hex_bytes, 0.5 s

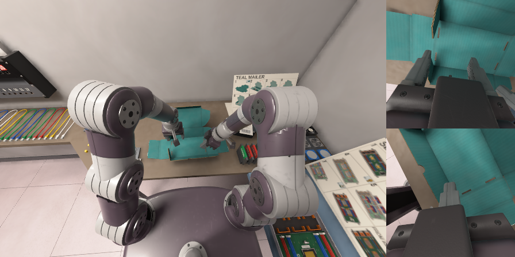R 54 600 350, -48 87 6, 21 5 98, 0. L -97 581 394, 0 98 19, 99 -2 11, 70. Base. Head -5 52. Camera 1547, 0 79 62, 100 0 0

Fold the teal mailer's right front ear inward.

3D262E6BA709798A49FFF7358BDBFF84582181C404800800800800800
